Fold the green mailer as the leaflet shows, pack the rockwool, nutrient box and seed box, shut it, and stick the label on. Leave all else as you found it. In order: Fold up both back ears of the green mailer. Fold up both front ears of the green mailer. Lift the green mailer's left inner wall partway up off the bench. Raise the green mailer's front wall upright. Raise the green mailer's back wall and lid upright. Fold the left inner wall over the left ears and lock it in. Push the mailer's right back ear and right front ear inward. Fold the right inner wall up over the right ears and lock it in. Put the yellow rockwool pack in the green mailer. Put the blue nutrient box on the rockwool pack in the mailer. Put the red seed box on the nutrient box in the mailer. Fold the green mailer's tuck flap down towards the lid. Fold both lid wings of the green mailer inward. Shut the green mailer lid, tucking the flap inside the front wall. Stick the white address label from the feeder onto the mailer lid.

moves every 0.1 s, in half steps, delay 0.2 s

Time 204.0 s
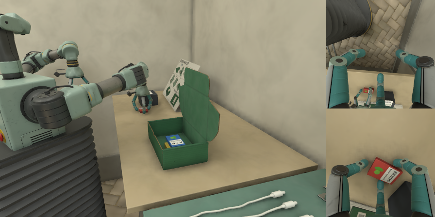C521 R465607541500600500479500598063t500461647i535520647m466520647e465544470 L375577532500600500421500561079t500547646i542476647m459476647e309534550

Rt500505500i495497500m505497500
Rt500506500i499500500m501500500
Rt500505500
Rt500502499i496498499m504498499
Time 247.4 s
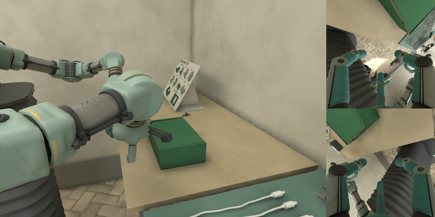C521 R473571377475574563426527439074t500455646i540523647m461522646e442529285 L453571442515574435596473491073t500544646i539477647m461478647e381544509

Re508538507 Le514522502
Re509538505 Le514522502
Re511540507 Le514522502
Re511542507 Le514522502
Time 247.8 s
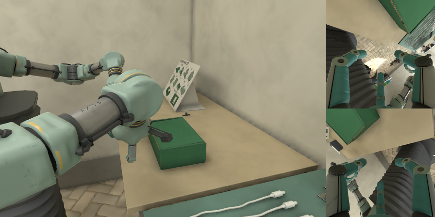C521 R473571377475574563426527439074t500455646i540523647m461522646e443535285 L452571442514574435596473491073t500544646i539477647m461478647e383548509

Re510544510 L497496500e514522499
Re510540510 Le513520500
Re510538510 Le513520497
Re510536510 Le512518499
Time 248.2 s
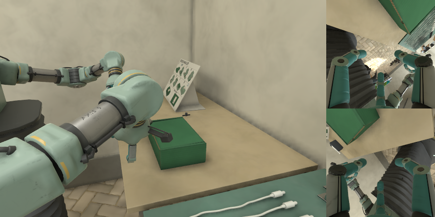C521 R473571377475574563426527439074t500455646i540523647m461522646e444542286 L453571442515574435596473491073t500544646i539477647m461478647e385552510

Re511534511 Le512518499
Re511536511 Le512518499
R497498500e513538513 Le512520499
Re513540513 Le513520497
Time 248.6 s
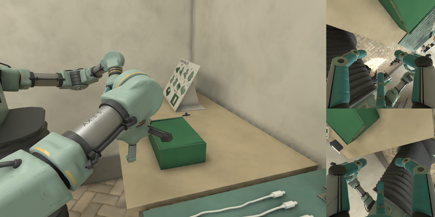C521 R473571377475574563426527439074t500455646i540523647m461522646e445547287 L453571442514574435596473491073t500544646i539477647m461478647e386555510

Re513534513 Le510518497
Re511528511 Le508514497
R497498502e509522511 L498498501e508510497
Re507518509 Le506508498
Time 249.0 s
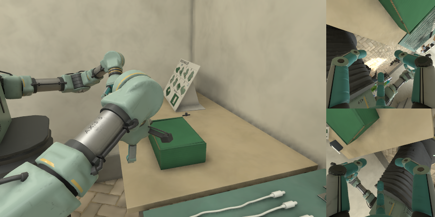C521 R473571377475574563426527439074t500455646i540523647m461522646e447553288 L453571442514574435596473491073t500544646i539477647m461478647e388558510

hold
L496500501
hold
hold
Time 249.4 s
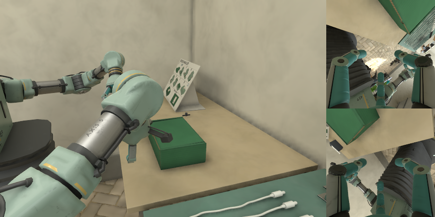C521 R473571377475574563426527439074t500455646i540523647m461522646e448555289 L453571442514574435596473491073t500544646i539477647m461478647e388559510

hold
hold
R506498505501496492500t500505500i496497499m504498500 L498500530504498495500t500494500i495504499m505503500
R516498511502492483500 L499498561506496488500t500488500i490507499m511506500
R524496514503488478500t500505500i496497500m504498500 L499498597509494483500t500488500i489507500
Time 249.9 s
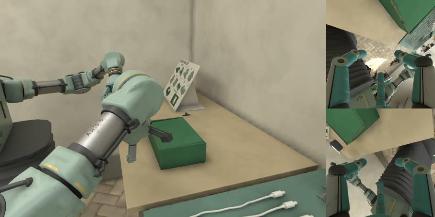C521 R473571377475574563426527439074t500455646i539523647m461522646e448555289 L452571442514574435596473491073t500544646i539477647m461478647e388559510

R526496518503488475500t500505500i496498500m504498500 L500498614510492480500t500488500i490506500m511506500
R530494519504486472500t500505500i496498500m504498500 L499498630512490476500t500490500i490505500m509505500
R533496520504486469500t500505500i496498500m504498500 L498500641513490475500t500497500i496502499m505503499
R537496522504484466500t500505500i496498500m504498500 L500498650515490473500t500498500i498501500m503501500
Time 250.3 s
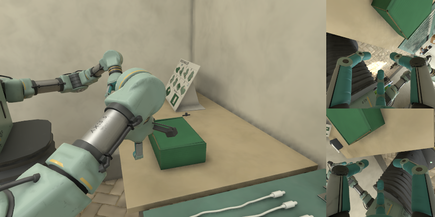C521 R477571379481576562434537435062t500462647i534520646m466519646e450555292 L453571458524576439593464493045t500530646i527485647m473485647e379557517

R540496522505482464500t500505500i496498500m504498500 L499500652515490473500t500498499i498501499m503501499
R545494526505480461500t500505500i496498500m504498500 L501498654515490471500t500494498i493504498m506503498e441502531
R547494524505480458500t500505500i496498500m504498500 L498500654515490471500t500499500i499500500m501500500e442506527
R548494526505480458500t500505500i496498500m504498500 L493506655515488471500t500498500i497502499m504502499e443512524
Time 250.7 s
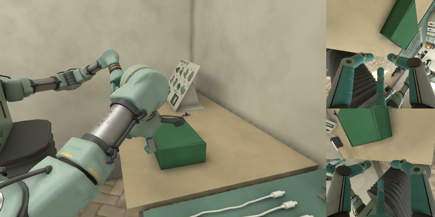C521 R484571383489577563449550430051t500468646i530517646m470517646e452555295 L454571483539575447587451494036t500526646i523487646m478487646e367557525

R547494524507480457500t500505500i496498500m504498500 L487512652516488472500t500503501i502499501m498499501e443514521
R547494524507480457500t500505500i496498500m504498500 L474522649516488472500t500498499i497502499m502502499
R547496524505480458500t500505500i496498500m504498500 L465532644516490472500t500501501i501499501m498499501
R545496526504480459500t500505500i496498500m504498500 L459538643514490472500m498499501
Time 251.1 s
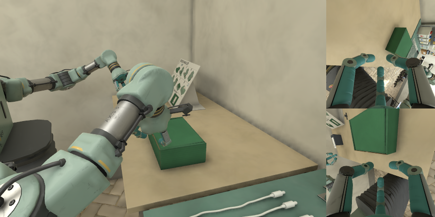C521 R493570387501576565472562427040t500474646i525515646m475515646e454555298 L454573509555571456578437495031t500524646i521488646m481489646e356559529

R543496522505480461500t500505500i496498500m504498500 L455542641514490472500i502499501
R540496522505482464500t500505500i496498500m503498500 L455542641514488472500
R538498519505484468500t500505500i496498500m503498500 L454542640516488472500
R532498515505486471500t500505500i496498500m503498500 L458540634515488473500
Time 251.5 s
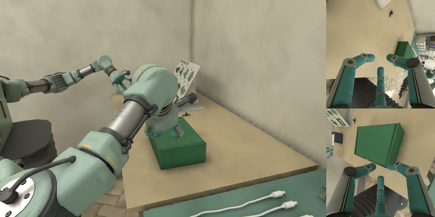C521 R501570391510573568496568427029t500480646i521513646m479512646e456556301 L448579534568565465567426493033t500525647i521488646m479488646e344564531

R530498512505488474500t500505500i496497500m504498500 L460538628515490473500
R524496512504490476500t500505500i496497500m504498500 L466534613513490477500
R523496513502490480500t500505500i496497500m504498500 L472530595511492481500
R520496510502492483500t500505500i496498500m504498500 L493530569507494487500
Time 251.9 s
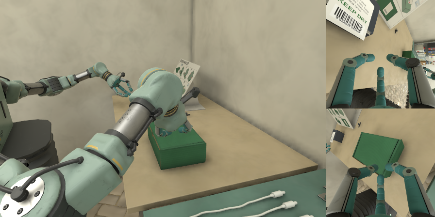C521 R507569394517569570514569429019t500487647i517510646m483510646e457557303 L442586557579555475555417491033t500525647i521488646m479488646e338568531

R518498506503492485500t500505500i496498500m504498500 L510530543
R511498504501496489500t500505500i496498500m504497500 L518522519
R506498501t500504500i496497500m504497500
Ri496497500m504497500
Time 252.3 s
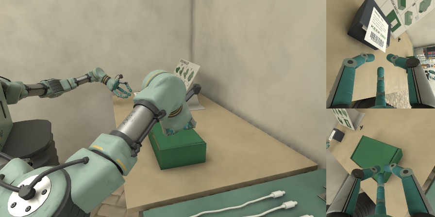C521 R511569396520566572525568431008t500493647i512507647m487508646e457558304 L441591569584550479549413489033t500525647i521488646m479488646e343569530

Ri496497500m504498500
Ri495497500m504497500
Ri495497500m505497500
Ri495497499m506497499
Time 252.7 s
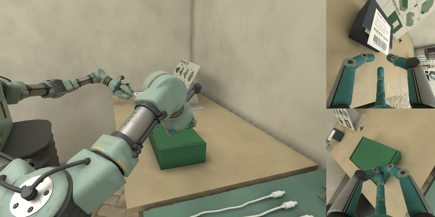C521 R512569397521566572526568431002t500495647i509505647m491505647e457558304 L442592570584550480549413489033t500525647i521488646m479488646e344569530

Rt500505498i494497497m505497497 L502498496
R499498496i494496496m505497496 L502496496502500499500
Ri494497496
Rt500505497i494496496m506497497 L499496496
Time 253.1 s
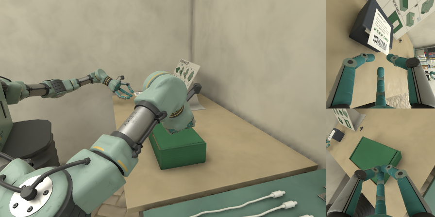C521 R512569396521566572526568431000t500494648i507504648m493504648e457558304 L442592570584550480549413489033t500525647i521488646m479488646e344569530

R499498498
hold
Ri494497497m505497497
R499498496t500504498 L499496496 B500501500
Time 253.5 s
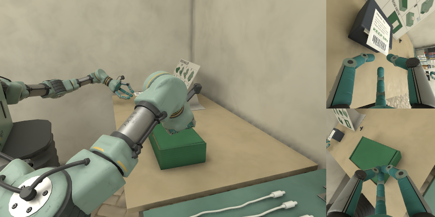C521 R512569396521566572526568431000t500495647i507504648m493505647e457558304 L442592569584550480549413488033t500525647i521488646m479488646e344570530

R500498490 L500496490 B501503500
R501498484 L501498484 B502507500
R504498479 L503498478 B502510500
R503498475 L505500474 B503512500
R505496471 L504498469 B503513500
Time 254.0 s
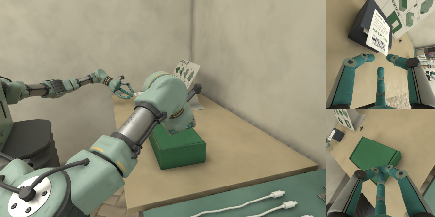C521 R512569396521566572526568431000t500495647i507505648m493505647e456558305 L442592569584550480549413488033t500525647i521488646m479488646e342571532

R504496466 L506496465 B503514500
R507498469t500503497i495497496 L507496467 B503513500
R504496472 L504496472 B503511500
R504498479t500503498i495498497m505498497 L501496479 B502508500
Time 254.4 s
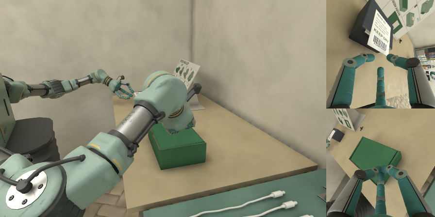C521 R512569397521566572526568431000t500495647i507505648m493505647e453558308 L442592570584550480549413488033t500525647i521488646m479488646e338572538

L502498486
R500498490m504498498 L500496490
hold
R499498496
